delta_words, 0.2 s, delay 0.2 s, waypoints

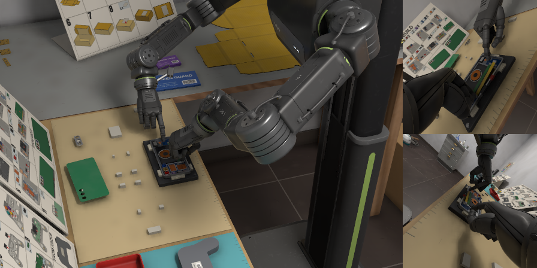R -127 1065 1396, 3 99 -14, 21 -14 -97, 0, tips 28 66 80, 24 95 101, 5 34 54, -8 32 50, -18 32 46. L -49 1052 1259, -1 100 0, 100 1 -5, 0, tips 18 -37 67, 15 -38 104, 5 -37 63, -9 -33 56, -19 -32 50. Base. Camera 1084, 0 61 79, 100 0 0

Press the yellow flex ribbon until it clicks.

R down 1 away 1t500500500i500496501m500500500r500500500l500499501 L right 1 down 4 tipright 1t500500500i499496501m500500500r500500500l500500500 B500500500
